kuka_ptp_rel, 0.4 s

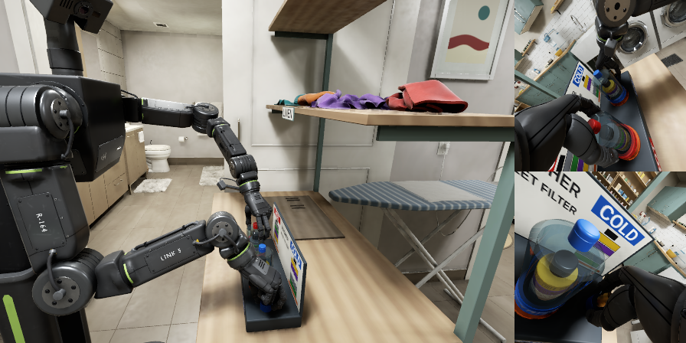R joints 3 9 -1 108 -9 -77 29, 492 -275 58, 1 -1 -100, 90 -44 1, 24, tips 15 22 104, 20 58 105, 6 59 106, -8 35 47, -18 35 43. L joints 86 13 -115 85 82 -28 10, 507 -77 122, -1 1 -100, -39 92 1, 55, tips 12 -7 105, 20 -75 106, 5 -75 105, -8 -35 47, -18 -35 43. Torso joints 802. Base. Camera 366 -721 493, 21 94 -27, 98 -21 2

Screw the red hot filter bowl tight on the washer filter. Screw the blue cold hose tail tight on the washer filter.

R: PTP_REL {A1 2.32, A2 17.88, A3 -4.23, A4 -6.32, A5 39.96, A6 9.36, A7 -35.22}
R: GRIP(43.2)
R: SET_thumb({thumb_x -1.3, thumb_y -9.2, thumb_z 0.1})
R: SET_index({index_x 0.2, index_y 9.0, index_z 0.1})
R: SET_middle({middle_x -0.1, middle_y 5.5, middle_z 0.0})
R: SET_ring({ring_x 0.1, ring_y -1.2, ring_z 5.3})
R: SET_little({little_x -0.1, little_y -0.9, little_z 3.4})
L: PTP_REL {A1 -9.17, A2 -2.98, A3 10.75, A4 4.68, A5 -28.68, A6 -33.84, A7 50.10}
L: GRIP(71.1)
L: SET_thumb({thumb_x 0.0, thumb_y 6.8, thumb_z 0.0})
L: SET_index({index_x 0.2, index_y -5.7, index_z -0.4})
L: SET_middle({middle_x 1.2, middle_y -6.6, middle_z 0.0})
L: SET_ring({ring_x -0.3, ring_y 1.5, ring_z 6.1})
L: SET_little({little_x 0.3, little_y 1.8, little_z 4.7})
